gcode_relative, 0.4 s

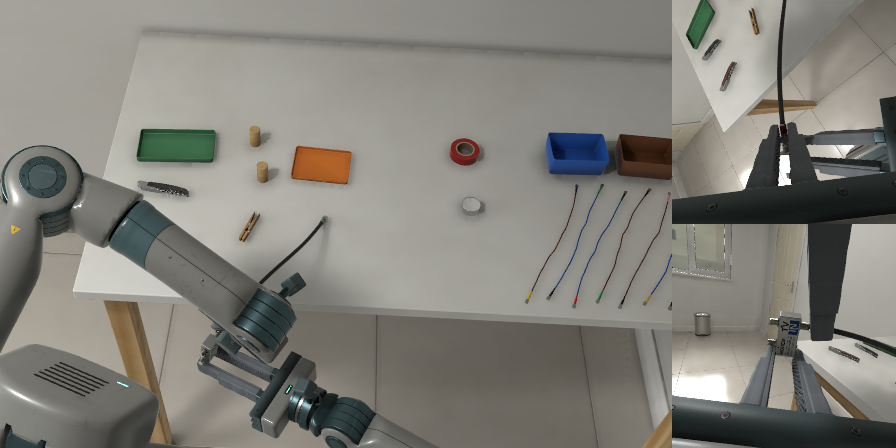R 440 -81 100, 50 86 -8, 87 -50 -1, 24. L 469 -104 155, 47 29 -84, -43 -75 -50, 12. Camera -272 -227 1383, 61 -4 -79, -2 -100 4

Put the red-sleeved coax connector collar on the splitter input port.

T1 G91 G1 X0.0 Y0.0 Z0.0 A0.0 B0.0 C0.0 S0.1
T2 G91 G1 X-3.4 Y1.4 Z0.1 A0.0 B0.0 C0.0 S0.0
